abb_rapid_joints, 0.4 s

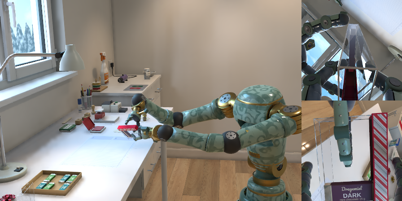R joints 60 52 -12 84 90 -79 -7, 530 -283 164, 58 61 -54, 67 3 75, 83, tips 0 -50 97, 0 49 97. L joints 84 -13 -65 47 -75 26 84, 535 -271 153, 29 -94 -17, 70 33 -64, 8, tips 0 10 95, 0 -9 96. Torso joints 207. Camera 1321 1050 636, -54 -81 -22, -83 56 -3
T_ROB_R: MoveAbsJ [59.6,51.9,-12.4,84.3,90.4,-79.3,-6.9], vmax, fine, tool0;
T_ROB_R: g_MoveTo 83.2;
T_ROB_R: Set_thumb [0.0,-49.6,96.6];
T_ROB_R: Set_index [0.0,49.2,96.7];
T_ROB_L: MoveAbsJ [84.5,-13.4,-65.0,46.9,-75.5,26.1,84.0], vmax, fine, tool0;
T_ROB_L: g_MoveTo 7.8;
T_ROB_L: Set_thumb [0.0,9.6,95.1];
T_ROB_L: Set_index [0.0,-9.1,95.5];
Set_torso [207.2];

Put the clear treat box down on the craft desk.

T_ROB_R: MoveAbsJ [60.5,50.4,-13.4,82.0,89.7,-79.0,-7.9], vmax, fine, tool0;
T_ROB_R: g_MoveTo 72.7;
T_ROB_R: Set_thumb [0.0,-39.6,96.6];
T_ROB_R: Set_index [0.0,40.2,97.7];
T_ROB_L: MoveAbsJ [84.5,-13.3,-65.0,47.0,-75.5,26.0,84.1], vmax, fine, tool0;
T_ROB_L: g_MoveTo 0.0;
T_ROB_L: Set_thumb [0.0,-10.5,83.1];
T_ROB_L: Set_index [0.0,20.9,73.4];
